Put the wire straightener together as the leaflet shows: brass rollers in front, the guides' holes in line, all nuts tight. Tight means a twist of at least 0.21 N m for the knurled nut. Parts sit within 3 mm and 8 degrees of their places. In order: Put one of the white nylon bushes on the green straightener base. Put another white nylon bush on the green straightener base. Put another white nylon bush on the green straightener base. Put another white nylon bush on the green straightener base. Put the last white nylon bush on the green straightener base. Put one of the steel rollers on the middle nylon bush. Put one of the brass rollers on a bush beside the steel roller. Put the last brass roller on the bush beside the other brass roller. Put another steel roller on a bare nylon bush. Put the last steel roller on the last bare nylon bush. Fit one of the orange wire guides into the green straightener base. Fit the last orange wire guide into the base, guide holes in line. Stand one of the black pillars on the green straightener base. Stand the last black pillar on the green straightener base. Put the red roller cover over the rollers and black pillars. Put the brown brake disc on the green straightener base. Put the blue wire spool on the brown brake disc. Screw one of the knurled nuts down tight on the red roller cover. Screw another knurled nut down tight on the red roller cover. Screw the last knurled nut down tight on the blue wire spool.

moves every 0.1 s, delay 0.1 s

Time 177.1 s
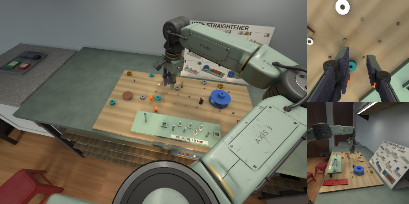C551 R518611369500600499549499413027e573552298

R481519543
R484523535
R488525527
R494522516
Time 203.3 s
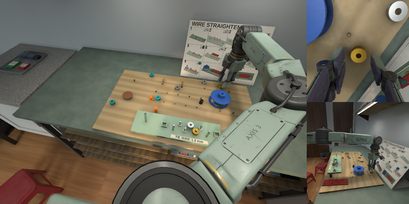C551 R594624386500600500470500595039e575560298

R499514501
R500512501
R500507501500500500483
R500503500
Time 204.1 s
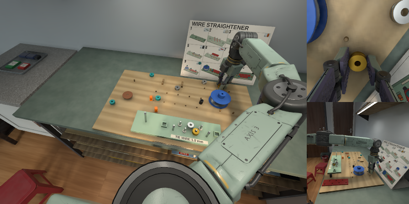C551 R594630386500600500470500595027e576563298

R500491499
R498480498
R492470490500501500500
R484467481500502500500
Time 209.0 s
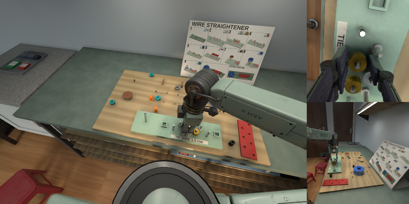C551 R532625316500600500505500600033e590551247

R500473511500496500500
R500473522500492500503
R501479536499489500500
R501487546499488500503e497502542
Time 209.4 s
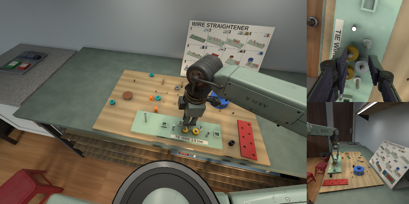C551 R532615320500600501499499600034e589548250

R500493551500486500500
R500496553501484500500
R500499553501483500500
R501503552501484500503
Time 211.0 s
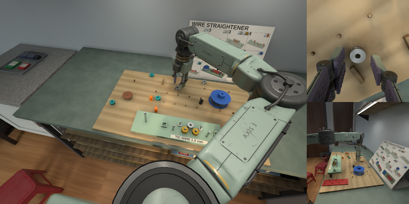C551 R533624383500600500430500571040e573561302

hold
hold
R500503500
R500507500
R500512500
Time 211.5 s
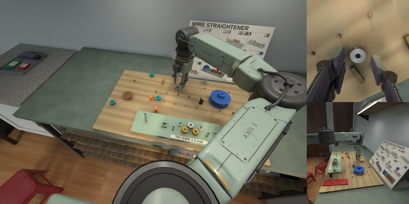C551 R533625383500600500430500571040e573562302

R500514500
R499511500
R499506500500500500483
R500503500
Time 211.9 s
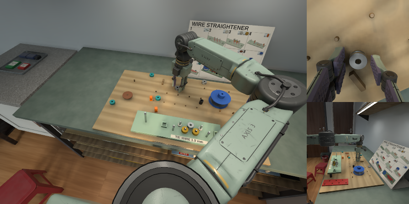C551 R533630383500600500430500571040e573564302

R501502500
hold
hold
hold
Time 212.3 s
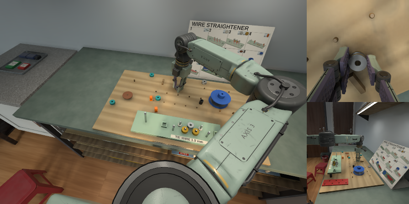C551 R533631383500600500430500571027e573564302

R500491499
R500481497500499500500
R499472487501491500500e506490490
R497469475500481500500
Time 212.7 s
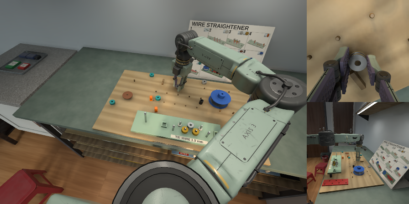C551 R533627382500600500430500571026e573562301

R497473462500474500500
R497480455499469500500
R497486449499464500500
R496490448499462501500
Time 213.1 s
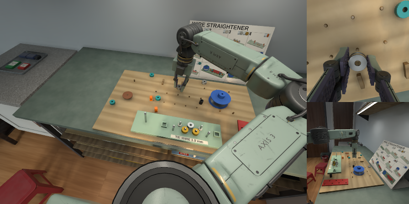C551 R532616368501600501409500542026e579558291

R496493447499460501500
R496496447498459500500
R496500447498460500500e514511466
R496503448499461500500e512516467
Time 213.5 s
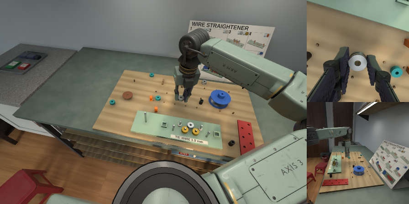C551 R530613346500600501401500486026e587558275

R496506455499464500500
R497509463499466500500
R498511475499470500500
R499511487499477500500
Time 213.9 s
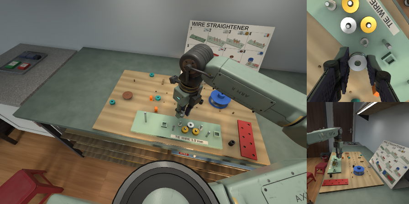C551 R528615326501600501422501438026e591565262

R499507495499487500500
R499503499499495500500
R500500500
hold
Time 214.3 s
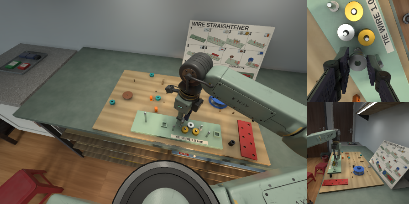C551 R528618323500600500438500422026e592568260

hold
R500501500
R500503500
R500504500
R500505500
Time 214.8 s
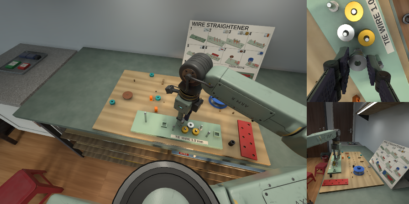C551 R528618323500600500437500422026e592568260

R500506500
R499507500
R500510500
R500512500
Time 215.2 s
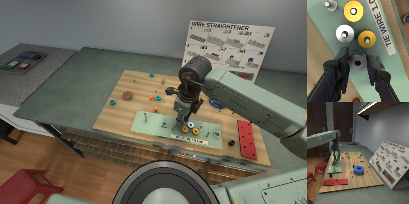C551 R528621323500600500437500422026e592570260

R500510500
R500506500
hold
hold
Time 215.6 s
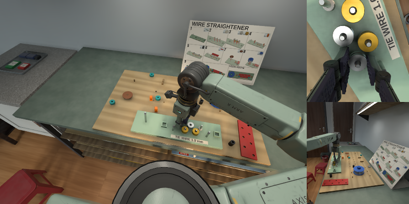C551 R528625323500600500437500422026e592572260

R500501500500500501510
R500501500500500501506
R500500500500500500500
hold
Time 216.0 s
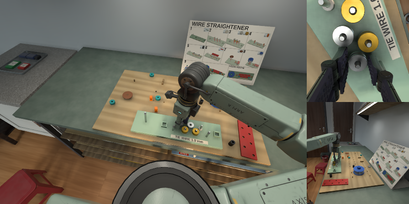C551 R528625323500600500437500422031e592572260

hold
hold
R500490500
R501479501
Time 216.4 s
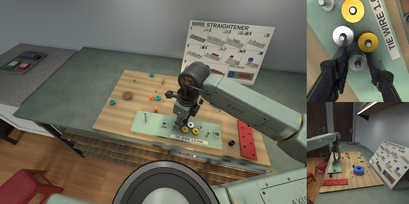C551 R528625323500600500437500422033e592572260

R505471508
R511471518
R520478532500499500500
R526489541500498500503e495481513
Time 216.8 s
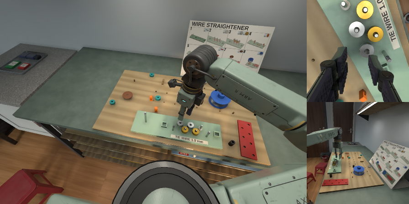C551 R531613328500600500438500422033e591566261

R530495547500497500500e494483517
R530497547500497499504
R530499549501497500500
R531501549501496500500
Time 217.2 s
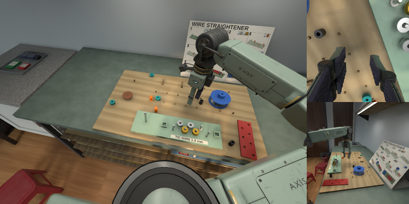C551 R543611348500600499441499419037e589561269

R531503548501496499500
R531505548501496499500
R530506548501496499500
R530508548501496499503
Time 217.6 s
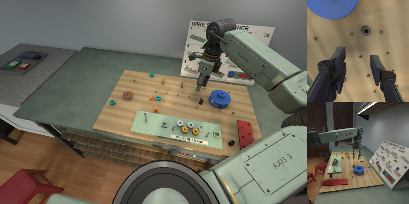C551 R557612368499600499445499416037e585562281

R529512547501496499500
R529515546501496499500
R525518539501496499500
R519520530501497498500
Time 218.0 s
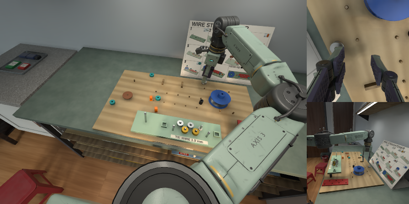C551 R569617387499600499450498413040e577565297

R512519519501497498500
R506516510
R503510503501499499500
R501504501
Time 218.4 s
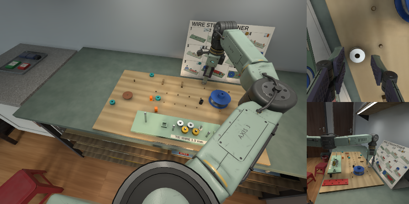C551 R573624394500600499453499412040e571568304

R500501500501500500500
hold
hold
R500503500
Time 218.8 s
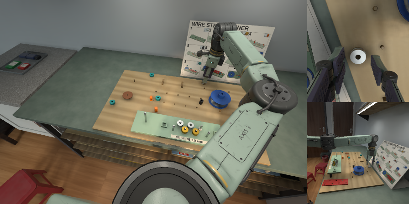C551 R573624394500600500453500411040e572569304

R500506500
R499511500
R499514500
R499512500
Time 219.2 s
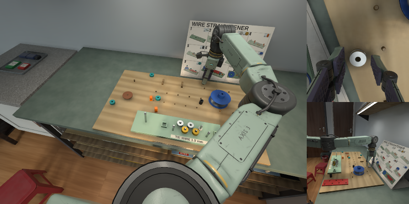C551 R573628394500600500453500411040e572570304

R500507500500500500483
R500503500
hold
hold
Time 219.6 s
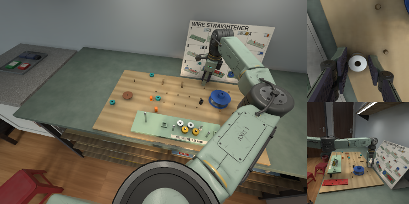C551 R573631394500600500453500411029e572572304

hold
hold
R499491500500500500496
R499481497500499500500
R496473487500498500500
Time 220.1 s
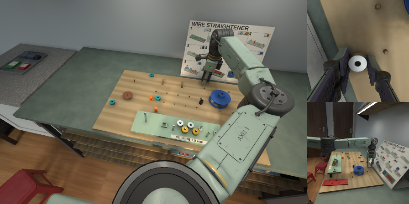C551 R573630394500600500453500411027e572572304

R493472475500497500500
R490476464500495500500
R487481457500494501500
R487487453499494501500
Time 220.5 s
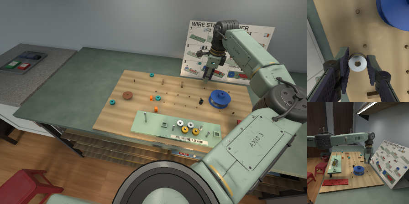C551 R570619385501600501458501409026e578566295

R486490451499493501500e519499462
R486493451499492501500
R485494451499492501500
R485496452498492501500
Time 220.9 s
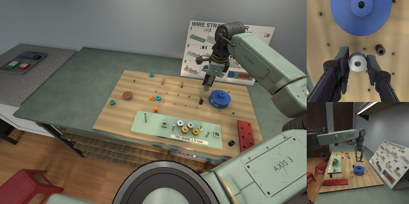C551 R564614365501600502467502405026e587564277

R485498451498492501500
R486500450499492501500
R486500451499492501500
R486502451499492500500
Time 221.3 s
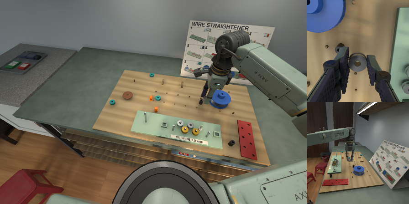C551 R558613344500600501479501402026e591564261

R486504453499493500500
R487507458499494501500
R489508466499494501500
R493509478499495501500
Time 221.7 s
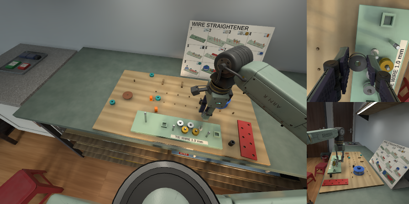C551 R552614325501600501489501401026e593566245

R496510487499495500500
R499507495
hold
hold
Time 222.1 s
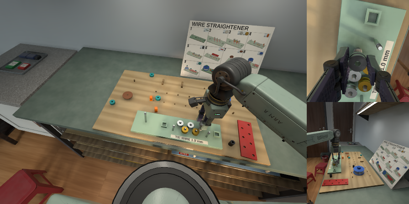C551 R550618318500600500496500400026e593569240

hold
R499501500
R499503500
R500504500
R500505500
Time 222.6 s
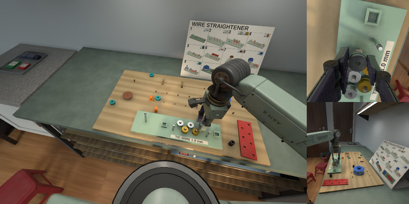C551 R550619318500600500496500400026e593569240

R500506500
R500507500
R500510500
R500512500
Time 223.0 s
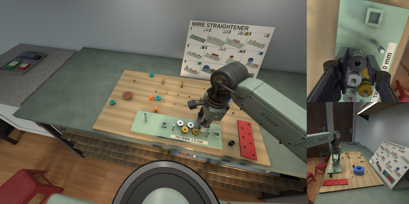C551 R550622318500600500496500400026e593570239

R500510500
R500505500
R500502499
hold
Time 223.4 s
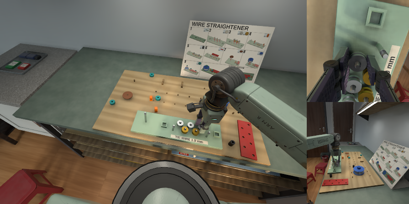C551 R550625318500600500496500400026e593572239

hold
R500501500500500500510
R500501500500500500506
hold
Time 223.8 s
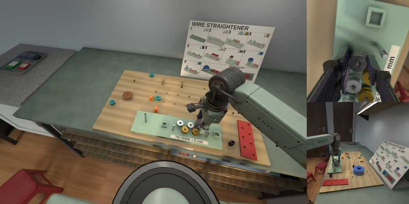C551 R550625318500600500496500400027e593572239

hold
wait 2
R500489500
R498478501500500500497
R486474508500499500497
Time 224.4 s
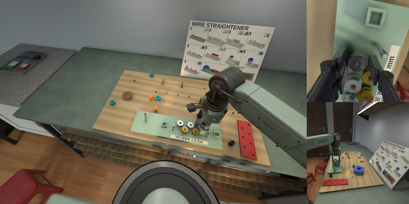C551 R550624318500600501496501400033e593572239

R472476516499498500496
R459482523499497500500
R454489526500497500500
R451495527500497501500e490492558
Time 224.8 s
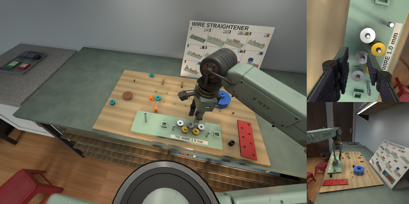C551 R539614324500600500498500400029e592564252

R450499527500497501500e486494558
R451504527500497500500e482495557
R451507527501497500497
R459511524501497501500
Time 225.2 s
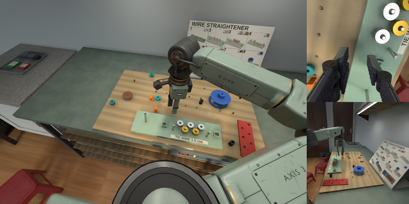C551 R518613336500600499503499400029e586560278

R467514519501497501500
R479515512501497500500
R489514506
R497508502500499501500
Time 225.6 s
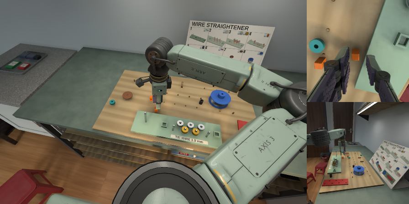C551 R504618344501600500507500400026e578561294

R499503500500499501500
R500500500
hold
hold
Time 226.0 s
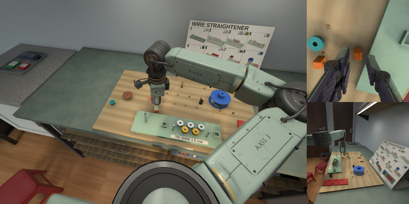C551 R503620345500600500508500400026e578562295

R500500500500502500500
R500500500500503500500
R500500500500502500500
hold
hold
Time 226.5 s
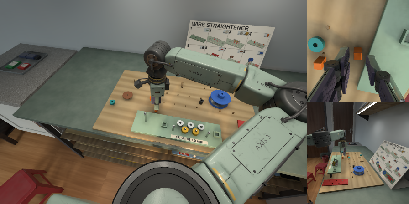C551 R503620345500600500505500400026e578562294

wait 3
R500504500
R500508500
R499512500500501500500
R499514500
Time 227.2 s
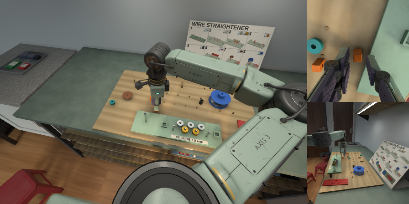C551 R503623344500600500505500400026e578563295

R500512500
R500507500500500500484
R500504500
R500502500
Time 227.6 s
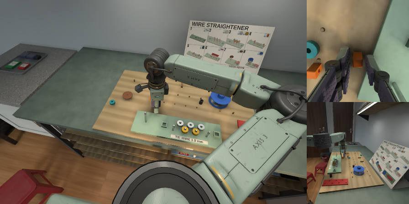C551 R502627345500600500504500400021e578565295

hold
hold
hold
R501491500
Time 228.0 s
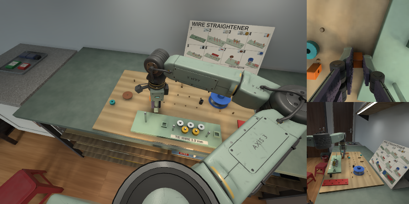C551 R503627345500600500504500400014e578565295

R503480499500499500500
R512472494500494500500
R524471487500488500500
R535475481500483500500
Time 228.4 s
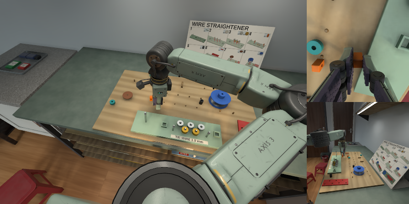C551 R506619343500600500510500401014e579562292

R542480478500480500500
R544487477499477500500
R546491476499475499500e517503449
R547495475499474499500e513498446
